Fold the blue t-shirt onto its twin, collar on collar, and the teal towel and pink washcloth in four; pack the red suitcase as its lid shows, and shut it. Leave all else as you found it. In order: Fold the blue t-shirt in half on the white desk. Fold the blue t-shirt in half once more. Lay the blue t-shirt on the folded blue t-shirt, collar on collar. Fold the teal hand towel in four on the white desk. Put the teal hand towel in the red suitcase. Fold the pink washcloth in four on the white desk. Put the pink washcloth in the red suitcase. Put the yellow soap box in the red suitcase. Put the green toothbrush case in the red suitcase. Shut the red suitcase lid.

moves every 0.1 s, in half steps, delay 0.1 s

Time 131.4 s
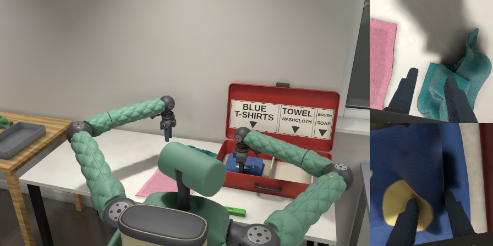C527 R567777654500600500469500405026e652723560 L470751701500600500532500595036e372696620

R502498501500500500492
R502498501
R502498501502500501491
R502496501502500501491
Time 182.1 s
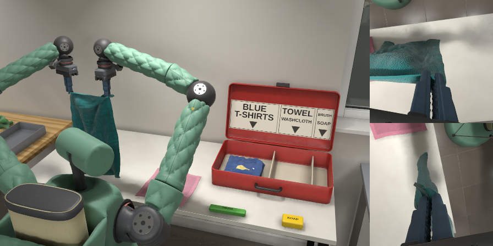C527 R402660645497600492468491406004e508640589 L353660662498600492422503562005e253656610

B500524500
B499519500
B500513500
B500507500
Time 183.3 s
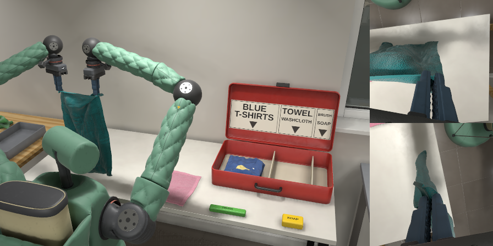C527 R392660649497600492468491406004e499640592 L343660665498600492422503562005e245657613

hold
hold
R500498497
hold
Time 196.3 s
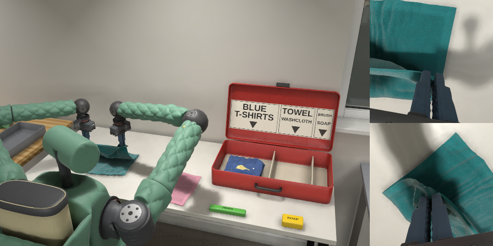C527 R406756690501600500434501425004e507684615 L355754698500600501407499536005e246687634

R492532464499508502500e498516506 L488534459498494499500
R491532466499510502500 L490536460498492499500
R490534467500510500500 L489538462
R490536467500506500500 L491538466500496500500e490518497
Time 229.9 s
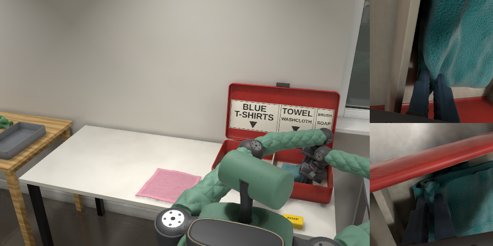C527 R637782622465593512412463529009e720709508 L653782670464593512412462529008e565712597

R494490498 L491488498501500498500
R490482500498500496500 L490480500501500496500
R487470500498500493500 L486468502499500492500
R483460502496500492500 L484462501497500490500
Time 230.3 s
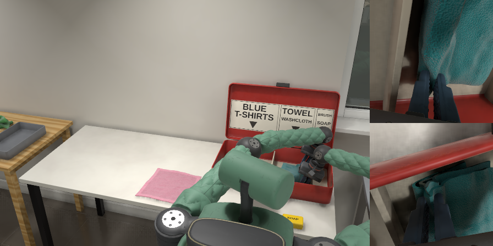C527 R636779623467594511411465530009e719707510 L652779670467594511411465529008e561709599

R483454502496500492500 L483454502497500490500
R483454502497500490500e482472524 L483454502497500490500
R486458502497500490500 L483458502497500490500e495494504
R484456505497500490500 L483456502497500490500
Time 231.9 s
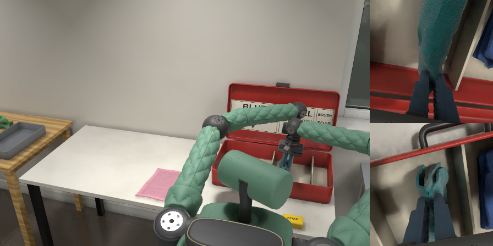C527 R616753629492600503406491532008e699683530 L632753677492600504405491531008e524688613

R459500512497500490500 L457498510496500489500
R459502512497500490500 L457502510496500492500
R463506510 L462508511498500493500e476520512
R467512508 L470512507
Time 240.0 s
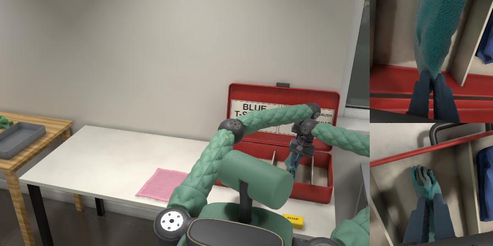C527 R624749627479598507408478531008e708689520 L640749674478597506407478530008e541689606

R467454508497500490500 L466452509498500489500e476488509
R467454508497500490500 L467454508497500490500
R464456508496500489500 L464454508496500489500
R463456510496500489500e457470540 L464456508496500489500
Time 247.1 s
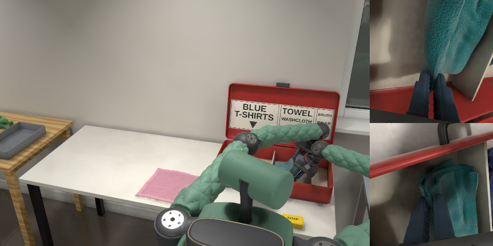C527 R627772626452587515418450527007e719711510 L643772673453587516418450527008e561705599

R520506490 L518506489
R522506491501500498500e504508495 L518506489
R522506491500500497500 L518506489500502497500
R522504491498500496500 L517506488
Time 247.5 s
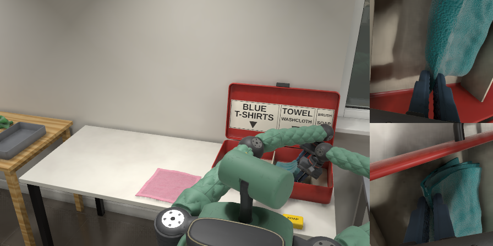C527 R632774624453587516417451527007e721712507 L648774672453587516417451527008e566708596

R523506490498500496500 L517508488498500496500
R522506491499500494500 L520508487498500496500
R522506491 L516506489499500494500
R518504493498500496500 L511504488
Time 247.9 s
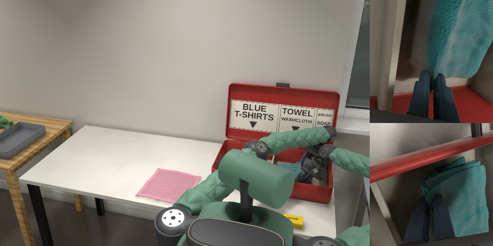C527 R637776622456588515416453528007e722712504 L653776670456589514416453528008e570712593

R513502492 L506502489
hold
L495498494
R497496500501500498500
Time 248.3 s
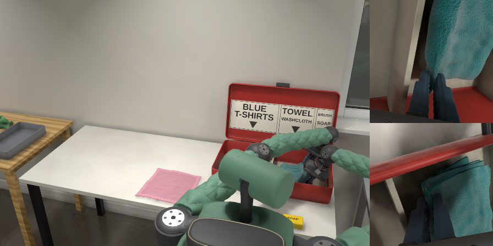C527 R639777622457589514416454528007e722713504 L655777669456589515416454528008e572714591

hold
hold
hold
R497498498500500500514 L491498496500500497514
R496498499498500499500 L490498497
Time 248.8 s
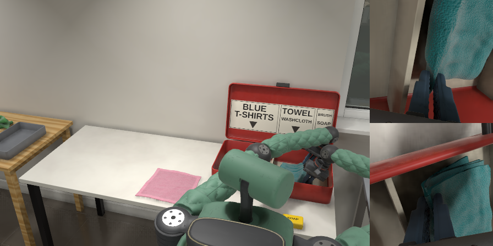C527 R639777622457589514415455528007e722713503 L655777669457589514416454528008e572713592

R493498500 L488498499500500497500
L490500497500500497500
R496498499 L491500498500500497500
R494498498500502497500 L492498497
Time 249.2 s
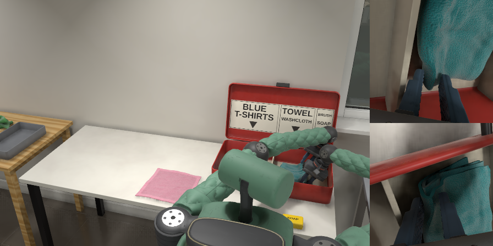C527 R638777622457589514415455528021e722712504 L654777670458590514415456528022e570713593

hold
R496496499
hold
hold
hold
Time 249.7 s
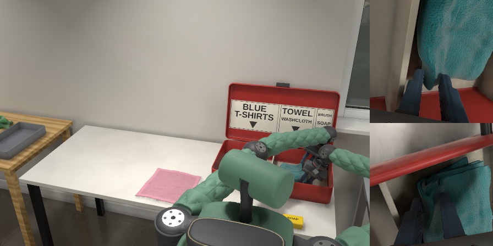C527 R638777622459590514415456529021e722712505 L654777670459590514415456529022e569712593

R496482499498498496509e492492514 L491482496499500494509
R494464501497498490500e488478519 L486464495496500489500e498494503
R492442501496500485500e484464525 L482442497495498484500e482474511
R490428500494500481500e480458530 L482430494494500481500e471468518
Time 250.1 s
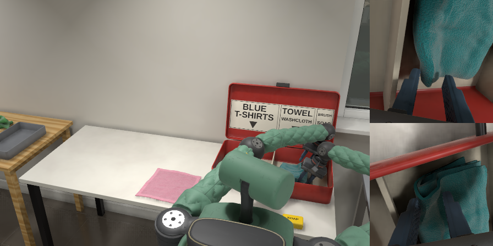C527 R637771622464592512412462529030e720706507 L653771670464593512412462529031e563705597

R488430496494500481500e476456532 L474430495493500480500e454468525
R486440495493500482514 L461436496493500482514e444468528
R482456491494498485500 L446450495494500485500e428472533
R480468487495498486500 L434464495495500486500e420476537
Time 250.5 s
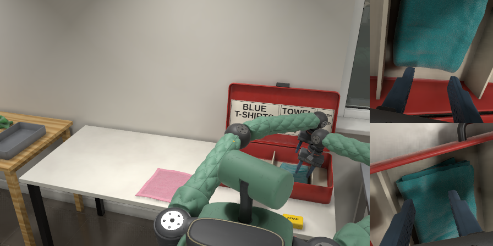C527 R635759621475597508408474530044e716697511 L645759669476597508408475531045e546692605

R478478483498500489500 L426472495496498489500e418480533
R477480480497500490500 L422474494496498492500e417486530
R477482480496500492500 L424476495496500492500e422490527
R478482483498500493500 L424478495496500492500e423492522
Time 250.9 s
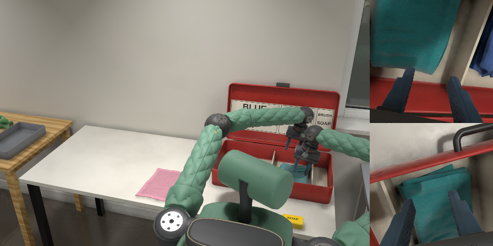C527 R631755618482598506407481531044e714692513 L631754668483598506407482531045e524685612

R478484483498500493500 L424476495496500492500e423494520
R477482480497500490500 L424476495496500492500e424498518
R476482482497500490500 L425478496496500492500e426500515
R476484482498500493500 L422478497498500493500e426500512
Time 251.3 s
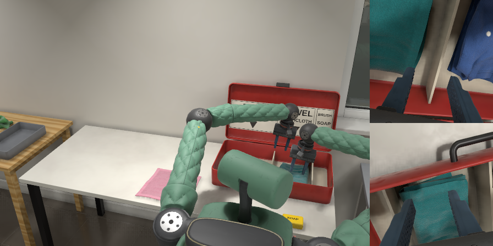C527 R626752615488599504406487531044e711687514 L615750667489599504406488531045e505680615

R479484482498500493500 L422478497498500493500e426500509
R479484482498500493500 L424478495496500492500e427504508
R476482482497500490500 L424478495496500492500e425506506
R476482482497500490500 L424476495496500492500e428506503
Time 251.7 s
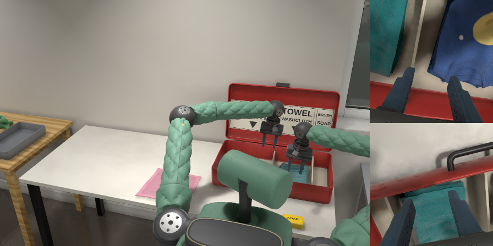C527 R622750611493600502405493531044e709684516 L600746667494600502405494532045e486678616

R476482482496500492500 L424478495498500493500e430504500
R479486482498500493500 L426480495498500493500
R482486484498500493500 L440482497498500493500
R487490488 L457486498
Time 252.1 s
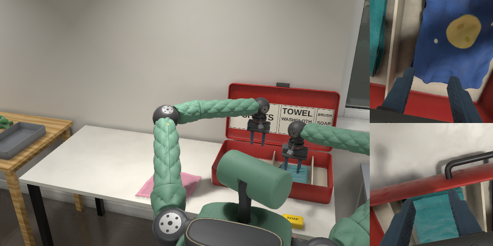C527 R618747608499600500405499531044e707680518 L585742666500600500405500532045e469677615

L476492499500500497500
hold
hold
R498496499 L500496497
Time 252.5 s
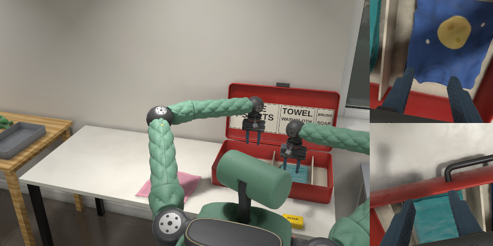C527 R617746607499600500405499531044e706679518 L583742666501600500405501532045e466677615

hold
hold
hold
B500505500
B500514499
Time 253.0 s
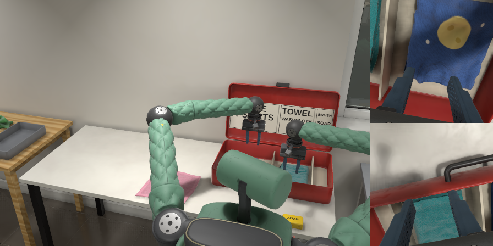C527 R617746607499600500405499531044e705679518 L582741666501600500405501532045e465677615

B500524499
R492496501500500497500 B500534499
R493496500 B499543500
B499552500
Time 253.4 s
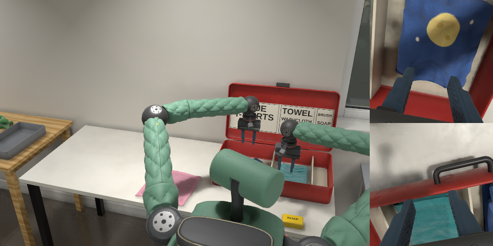C527 R607746611500600500405500531044e692679523 L572741670501600500405501532045e453677619

B499558500
B499563500
B499567500
B499569500
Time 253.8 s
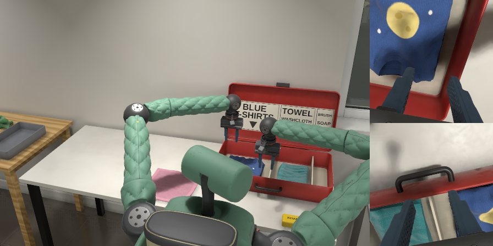C527 R583746618500600500405500532044e669679530 L549741677501600500405501532045e429677627

B499571500
B500570500
B500566500
B499563500
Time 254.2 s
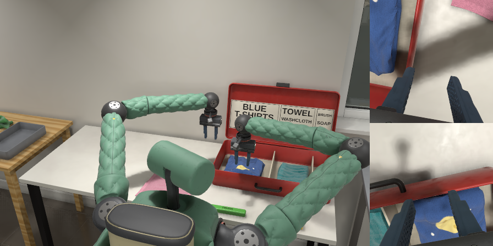C527 R556746627500600500405500532044e642679539 L522741686501600500405501532045e402677636

B499557500
B499550500
B500543500
B500533500
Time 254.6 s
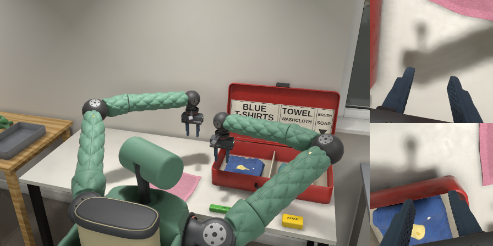C527 R534746634500600500405500532044e622679545 L500741693501600500405501532045e382677642

B500523500
B499513500
hold
hold
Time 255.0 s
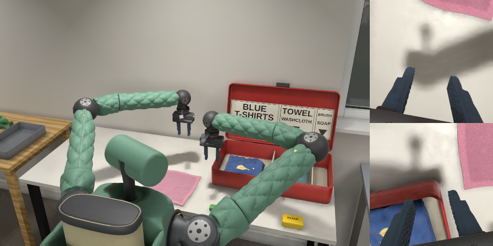C527 R526746637500600500405500532044e615679547 L492742696501600500405501532045e376677644

hold
hold
hold
hold
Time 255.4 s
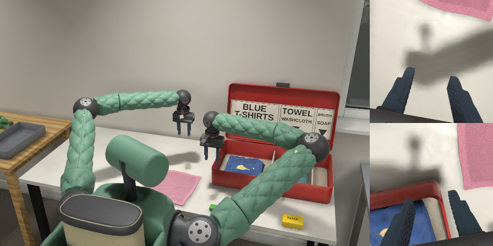C527 R527746636500600500405500532044e615679547 L493741695501600500405501532045e376677644

hold
hold
R483502492500500500496 L496504492500500500496
R465510486 L494514485
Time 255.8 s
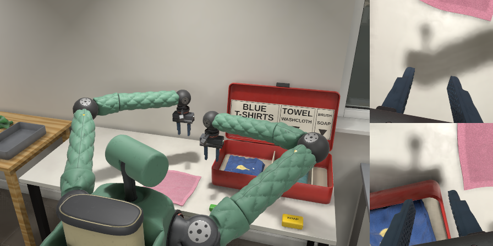C527 R527746636500600500405500532044e615679547 L493741695501600500405501532045e376677644

R442518481500502500500 L491524476500502500500
R428522479 L487528470
R421524476e467498548 L488532466500502500500
R420524473500502500500 L488532466
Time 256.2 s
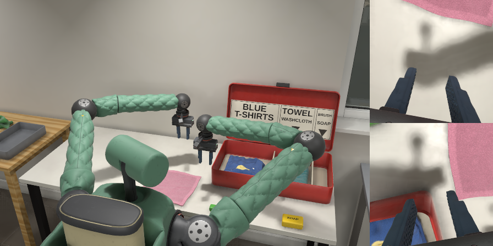C527 R515751633500600500405500533040e610678554 L491747690501600500406501533041e372679644

R423522472 L490532467500502500500
R422526471500502500500 L488534466e496518505
R424524475 L490534467500502500500e496516505
R422526474500502500500 L490532467500502500500e496516505
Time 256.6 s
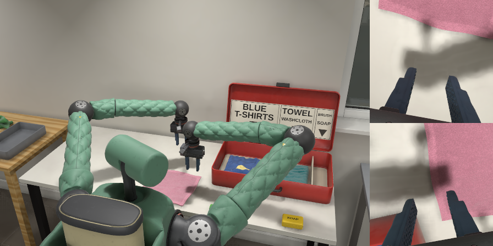C527 R499756627500600500406500534040e603677563 L489755684500600500406500534041e369681644

R422526474 L488532466
R423526472500502500500e450504553 L488534466500502500500
R425526474500502500500e450504550 L490534467
R423528472502502501500e446508552 L491536466500502500500
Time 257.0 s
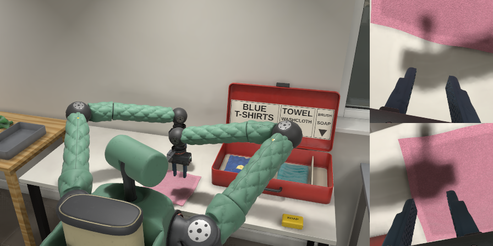C527 R483762622501600500406501535040e592676573 L486762678501600500406500535041e366683644

R428534476502502501500e449516552 L491538468
R432538477e446518552 L493542470500502500500
R443552480500502500500e453528550 L492552474
R456560485e462538544 L493558480499502502500
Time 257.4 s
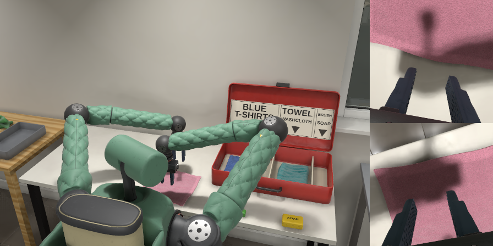C527 R468770618501600500407500536040e581678583 L485771671501600500407500536041e364686645

R470558490499502502500e472540537 L495552484
R482540494 L498536489
R491520496 L500516493
hold
